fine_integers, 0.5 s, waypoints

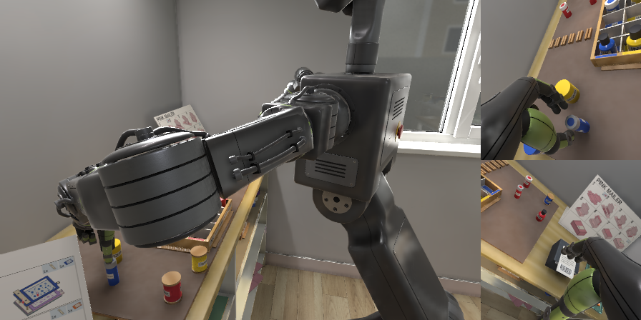R 402 -301 1050, -1 -1 -100, 92 40 -1, 96, tips 15 -12 123, 21 106 124, 4 106 125, -13 107 122, -28 104 102. L 397 437 896, -1 0 -100, -90 44 1, 33, tips 15 -23 124, 24 -71 126, 7 -71 125, -10 -41 66, -21 -39 60. Base. Camera -159 684 1301, 56 -76 -33, -80 -60 0
40163,-30081,105043,-17151,-26267,163,9600,1495,-1205,12306,2111,10565,12424,397,10633,12532,-1253,10668,12163,-2814,10436,10223,39705,43675,89607,16630,-26631,-110,3330,1464,-2257,12449,2359,-7080,12553,669,-7093,12526,-959,-4067,6600,-2144,-3909,5981,0,0,0

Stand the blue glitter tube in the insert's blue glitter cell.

40176,-30068,105040,-17143,-26255,156,9600,1492,-1200,12307,2112,10562,12425,393,10631,12533,-1256,10666,12164,-2816,10434,10224,39621,43543,86839,16722,-26576,6,2243,1465,-2757,12449,2359,-6480,12553,669,-6592,12526,-961,-4071,6527,-2127,-3911,5993,2,0,-1
